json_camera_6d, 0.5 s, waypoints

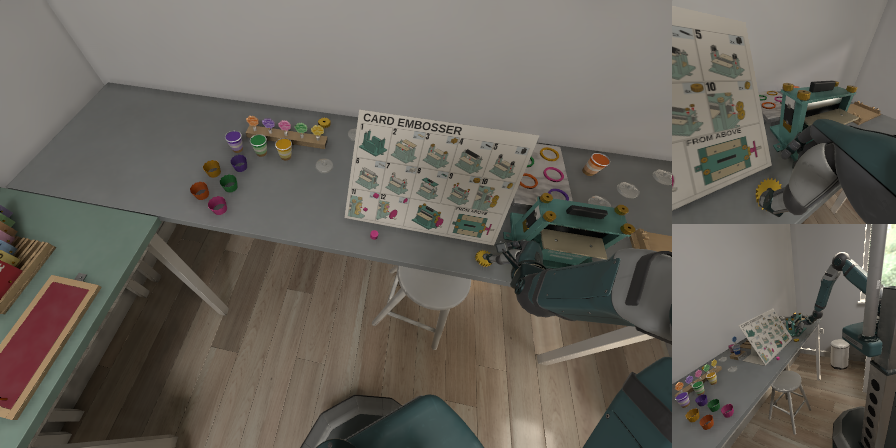R 403 67 775, -25 0 97, 89 -39 23, 34, tips 15 13 124, 15 81 125, 6 43 75. Base. Head 64 58. Camera 1618, 0 -53 -85
{"arm": {"position": [0.403, 0.067, 0.775], "rotation": [-0.379, -0.921, -0.095, 0.891, -0.390, 0.232], "gripper": 0.034, "thumb": [0.015, 0.013, 0.124], "index": [0.015, 0.081, 0.125], "middle": [0.006, 0.043, 0.075]}, "base": [0.000, 0.000, 0.000], "head": [1.122, 1.013]}

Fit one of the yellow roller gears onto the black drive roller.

{"arm": {"position": [0.400, 0.091, 0.834], "rotation": [-0.323, -0.932, -0.168, 0.909, -0.354, 0.218], "gripper": 0.034, "thumb": [0.015, 0.013, 0.124], "index": [0.015, 0.081, 0.125], "middle": [0.006, 0.043, 0.075]}, "base": [0.000, 0.000, 0.000], "head": [1.120, 1.013]}
